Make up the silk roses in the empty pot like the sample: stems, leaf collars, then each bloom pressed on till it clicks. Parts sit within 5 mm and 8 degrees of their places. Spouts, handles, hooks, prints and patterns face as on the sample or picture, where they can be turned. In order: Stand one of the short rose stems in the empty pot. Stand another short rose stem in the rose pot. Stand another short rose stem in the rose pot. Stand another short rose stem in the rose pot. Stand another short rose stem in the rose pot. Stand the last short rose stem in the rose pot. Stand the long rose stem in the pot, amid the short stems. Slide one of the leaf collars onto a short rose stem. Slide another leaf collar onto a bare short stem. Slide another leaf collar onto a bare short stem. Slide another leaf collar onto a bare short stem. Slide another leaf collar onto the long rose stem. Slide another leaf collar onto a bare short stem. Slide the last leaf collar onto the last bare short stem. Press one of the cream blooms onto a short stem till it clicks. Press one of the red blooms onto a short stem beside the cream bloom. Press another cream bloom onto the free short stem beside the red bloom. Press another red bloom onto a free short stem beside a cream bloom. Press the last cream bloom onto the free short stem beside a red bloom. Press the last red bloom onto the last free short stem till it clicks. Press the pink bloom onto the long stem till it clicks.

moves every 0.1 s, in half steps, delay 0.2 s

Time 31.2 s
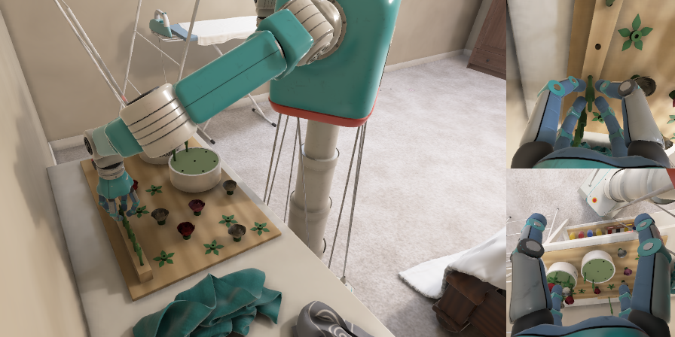C535 R515597517500600499463499407126t500427623i572500623m500572623r428500623e509543589 L423658418500600500501499600020t500517623i517500623m500483623r483500623e467567374

Lt500495500i495500500m500506500r505500500
Lt500495500i495500500m500506500r505500500
Lt500500499i495500500m500501499r505500500
Lt500498499i497500499m500504498r502500499
Lt500493496i491500495m500511494r508500495
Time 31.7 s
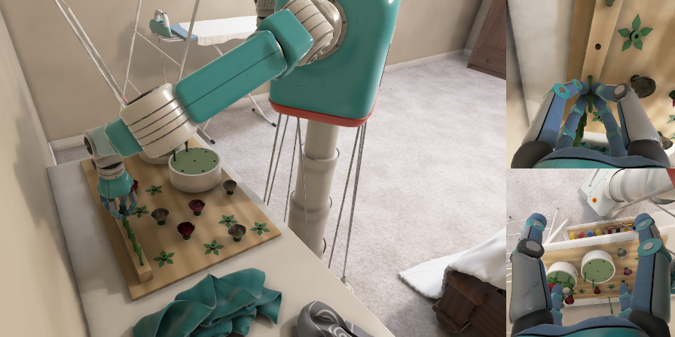C535 R515597517500600499463499407126t500427623i572500623m500572623r428500623e509543589 L423658418500600501501499600009t500511624i512500624m500489625r489500624e467567374

Lt500489494i486500491m500516491r514500491
Lt500488493i483500489m500519489r517500490
L501496502
L501488502t500489494
L502478499
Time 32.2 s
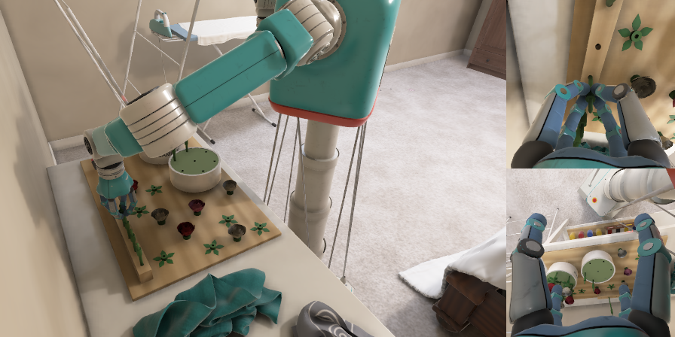C535 R515597517500600499463499407126t500427623i572500623m500572623r428500623e509543589 L423658418500600500501500600006t500510623i510500623m500490623r490500623e467567374

L502466499
L502458499
L500452500
L505450504
L514452522
